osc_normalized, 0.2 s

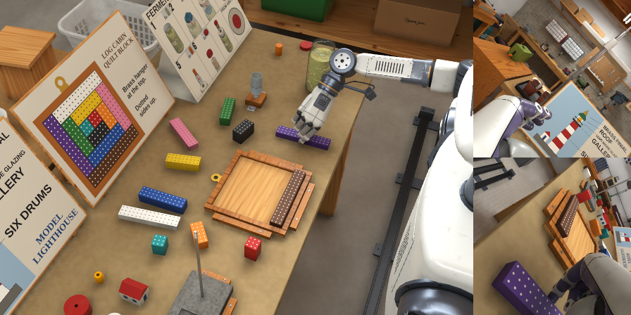R 430 -443 19, 38 6 -92, -3 100 5, 13, tips 15 26 124, 15 65 125, 7 43 71, -10 40 64, -21 39 58. L 454 421 257, 65 -76 -6, -76 -65 -3, 96, tips 15 12 123, 21 -106 124, 4 -106 125, -13 -107 122, -28 -104 102. Base. Camera 197 569 1043, 27 -62 -74, -92 -39 0

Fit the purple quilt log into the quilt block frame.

[0.002, 0.004, 0.052, 0.000, 0.000, 0.000, 1.00, 0.001, 0.007, -0.004, 0.000, 0.000, 0.000, 0.000, 0.001, -0.015, 0.000, 0.000, -0.015, 0.005, 0.000, -0.012, 0.000, 0.000, 0.000, 0.000, 0.000, 0.000, -1.00, 0.000, 0.000, 0.000, 0.000, 0.000, 0.000, 0.000, 0.000, 0.000, 0.000, 0.000, 0.000, 0.000, 0.000, 0.000, 0.000, 0.000, 0.000]
